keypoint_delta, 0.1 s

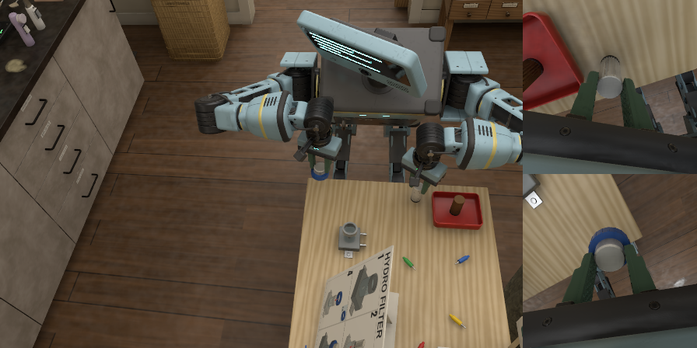R 39 1093 817, 0 100 -1, -89 0 45, 35. L 318 1167 774, 1 100 1, -72 0 69, 28. Base. Camera 1235, -10 80 59, 99 12 0

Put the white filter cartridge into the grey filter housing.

R500500500470500516531500484 L500488500520500481480500519 B500500500
